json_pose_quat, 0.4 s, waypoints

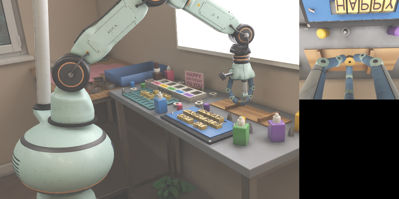R 537 -203 60, 1 -1 -100, 54 84 0, 23, tips 0 -17 146, 18 10 146, -17 10 146. Base. Camera -303 -1029 471, 45 84 -31, 86 -50 -9
{"arm": {"position": [0.537, -0.203, 0.060], "rotation": [0.006, 0.281, 0.960, -0.002], "gripper": 0.023, "thumb": [0.000, -0.017, 0.146], "index": [0.018, 0.010, 0.146], "middle": [-0.017, 0.010, 0.146]}, "base": [0.000, 0.000, 0.000]}

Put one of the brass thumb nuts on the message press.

{"arm": {"position": [0.517, -0.217, 0.060], "rotation": [0.003, 0.422, 0.906, -0.001], "gripper": 0.008, "thumb": [0.000, -0.011, 0.143], "index": [0.009, 0.007, 0.143], "middle": [-0.008, 0.005, 0.142]}}
